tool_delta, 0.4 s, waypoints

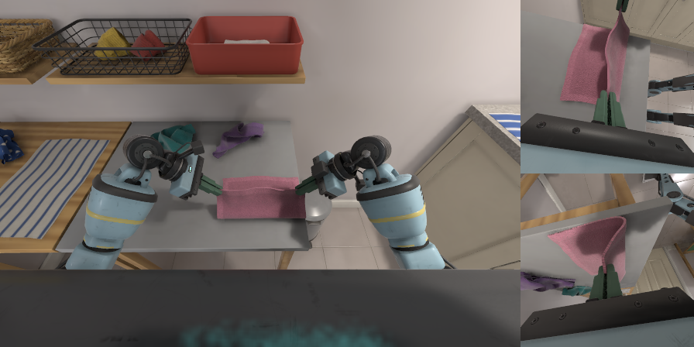R 115 482 318, -62 79 4, 1 5 -100, 3. L -121 473 312, 62 78 4, 1 5 -100, 3. Base. Head 0 52. Camera 581, 0 79 62, 100 0 0

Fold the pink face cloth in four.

R510462511483500513499 L492461512484500486497 B500500500 E500500
